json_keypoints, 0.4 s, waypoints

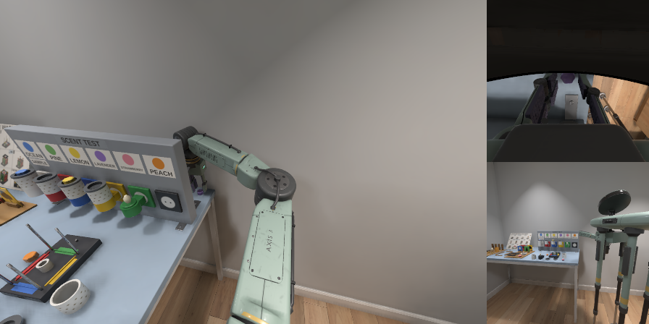R 841 -16 38, 9 -5 -100, -49 -87 0, 37. Base. Camera 242 -28 500, 82 -27 -51, -31 -95 0
{"arm": {"points": [830.3, -10.1, 157.7, 854.8, 8.9, 38.3, 826.5, -41.0, 38.3]}, "base": [0.0, 0.0, 0.000]}

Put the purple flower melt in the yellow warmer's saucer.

{"arm": {"points": [830.2, -10.2, 149.2, 854.1, 9.4, 29.8, 827.4, -41.2, 29.8]}, "base": [-0.1, 0.2, 0.000]}
